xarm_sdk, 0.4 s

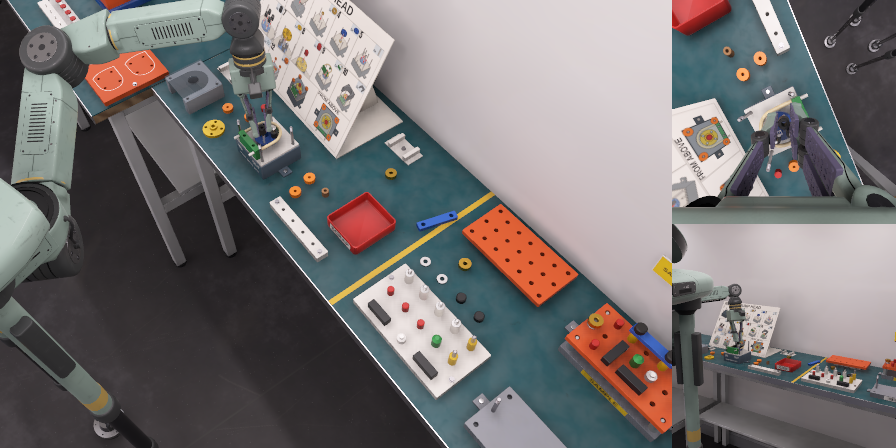R 706 -93 127, -14 -15 -98, -72 70 0, 14. Base. Camera 48 -783 1144, 44 34 -83, 58 -82 -3
arm.set_servo_cartesian([706.1, -93.3, 127.5, -180.0, -11.9, -134.1])
arm.set_gripper_position(103)
base.move(0.0, 0.0, 0.0)

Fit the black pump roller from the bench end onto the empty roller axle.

arm.set_servo_cartesian([706.4, -93.1, 123.4, -179.9, -11.9, -134.1])
arm.set_gripper_position(51)
base.move(-0.1, -0.1, 0.0)
